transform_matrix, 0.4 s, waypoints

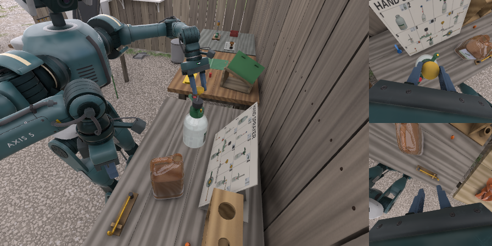R 360 -333 338, -1 0 -100, 64 -77 -1, 31. L 501 115 323, 31 -27 -91, -64 -77 1, 40. Base. Camera 594 -553 746, -16 72 -68, 97 25 3
right matrix: 0.767 0.641 -0.009 0.360 0.641 -0.767 0.004 -0.333 -0.005 -0.009 -1.000 0.338; gripper: 0.031
left matrix: 0.706 -0.638 0.307 0.501 -0.579 -0.770 -0.269 0.115 0.408 0.012 -0.913 0.323; gripper: 0.040
base: 0.000 0.000 0.000

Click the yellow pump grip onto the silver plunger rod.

right matrix: 0.768 0.641 -0.005 0.361 0.641 -0.768 0.008 -0.333 0.001 -0.009 -1.000 0.338
left matrix: 0.704 -0.644 0.301 0.500 -0.586 -0.765 -0.266 0.115 0.401 0.011 -0.916 0.321; gripper: 0.001
